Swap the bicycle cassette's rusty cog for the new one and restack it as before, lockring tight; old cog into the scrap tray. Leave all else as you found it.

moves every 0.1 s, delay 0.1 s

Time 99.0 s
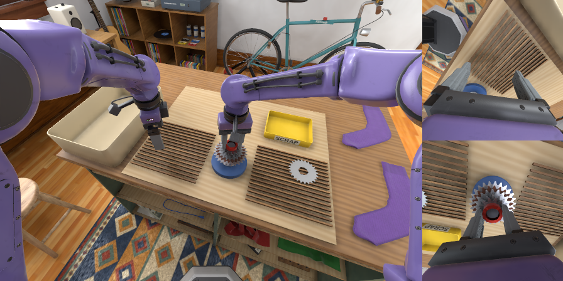C550 R519621353500600500402500482041e569529298 L459612355500600500480500598094e454516283 E500550

R501500500500430500500e525520510
R501500500500430500500
R501500500500430500500
R501499500500429500500e519521507
R501499500500429500500
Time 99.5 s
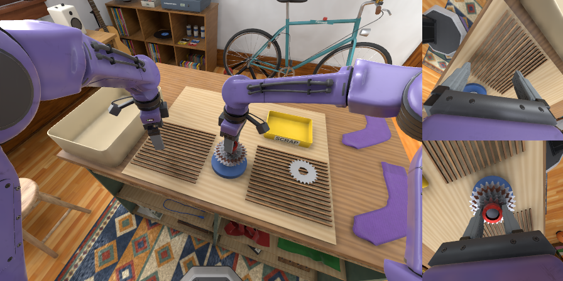C550 R519622353500600500463500407041e579538302 L459612355500600500480500598094e454516283 E500550

R501499500500429500500
R501499500500429500500e514522506
R501499500500429500500
R501499500501429500500
R501498500501429500500e510520504
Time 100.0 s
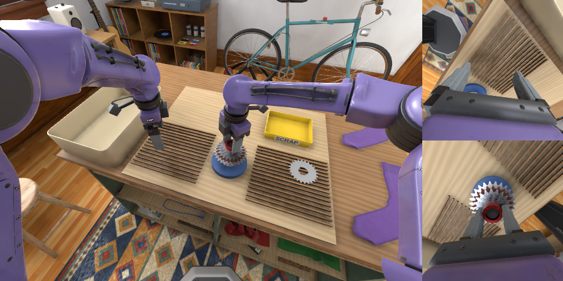C550 R519621353500600500560500420041e585547305 L459612355500600500480500598094e454516283 E500550

R501498500500429500500
R501498500500435500500
R501499500500446500500e505514502
R500502499500462500500
R499502500500479500500
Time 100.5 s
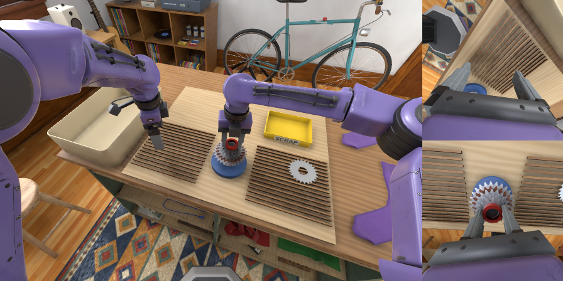C550 R519620353500600500600500499041e588555307 L459612355500600500480500598094e454516283 E500550

hold
R500501500
hold
hold
R501496499
R501491498500502500500
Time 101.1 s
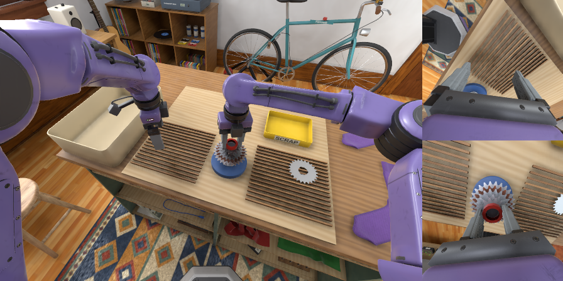C550 R519620353500600500599500511041e588557307 L459612355500600500480500598094e454516283 E500550

R505488494500508500500
R510489488500516500500
R520492480500529500500e522484485
R528497471500541500500e530482479
R537500462499554500500e538479471
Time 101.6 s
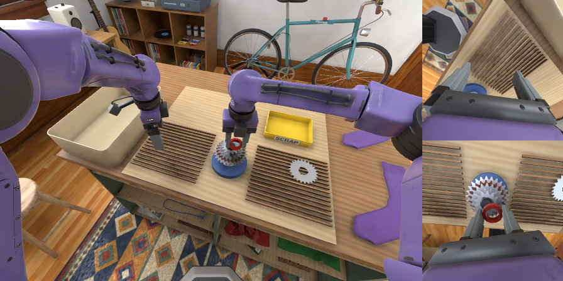C550 R523616349500600501599500490041e592553305 L459612355500600500480500598094e454516283 E500550

R542501455499563500500e542477463
R545504451499568500500e543479458
R545509450499569500500e542484455
R542520454499564500500e538493459
R537531459499558500500e532502465
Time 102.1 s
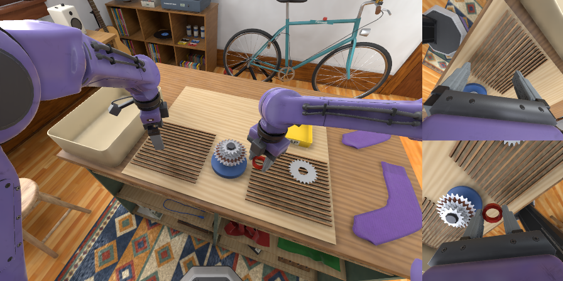C550 R540617330500600501554501416041e609546290 L459612355500600500480500598094e454516283 E500550

R529541467499546500500
R521546476499534500500
R513548486499520500500
R506548494
R502545498e499515511
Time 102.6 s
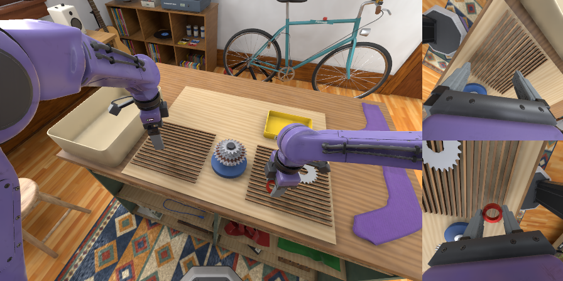C550 R550634319500600500501500400041e618549281 L459612355500600500480500598094e454516283 E500550

R500539500
R500528500
R500516500
R501507500
R500503500
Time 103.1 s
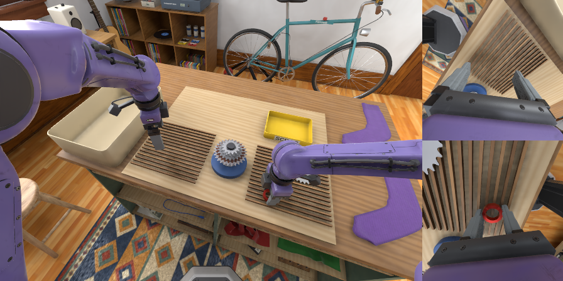C550 R550647319500600500500500400041e617555286 L459612355500600500480500598094e454516283 E500550

hold
hold
R500502500500500500518 L507501500
L516501500e501500499
L533501499e503501500
R501500500 L548501498e503502502
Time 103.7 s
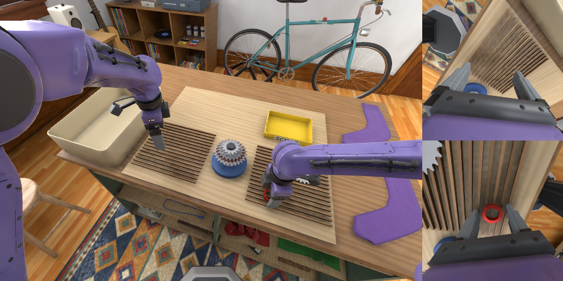C550 R550647319500600500500500400059e617555286 L461612355500600500480500598094e455516283 E500550

R501494500 L562501497e504505505
R501488500 L570501497e506508509
R504482502 L574501497e508512512
R511480505500499500500 L575501496e509516515
R525485511500496500500 L575501497e513520517
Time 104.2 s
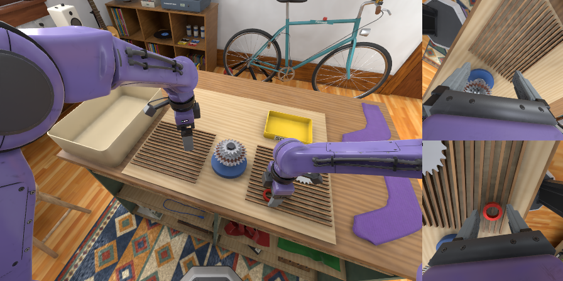C550 R551643319500600500500500400059e618554284 L485612354500600500480500598094e457519286 E500550

R539493517500494500490 L574502497e515524518
R553499524500492500500 L566507497e516526519
R562502528500491500500 L554514498e513527519
R565501530500490499500 L536518498e507523517
R563502528500490499500 L520519499e501518514
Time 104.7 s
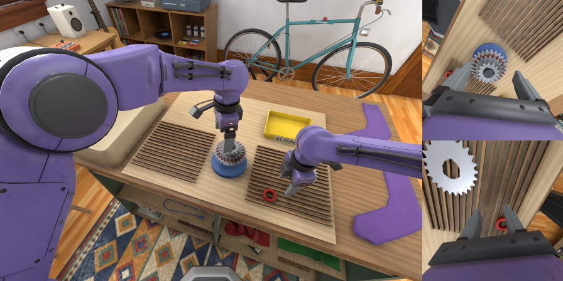C550 R566639326499600500508500400049e626558274 L513613353499600500480500598094e463529294 E500550

R552506523500492499500 L508514500
R539510517500494499500 L502508500
R524510510
R512507506
hold
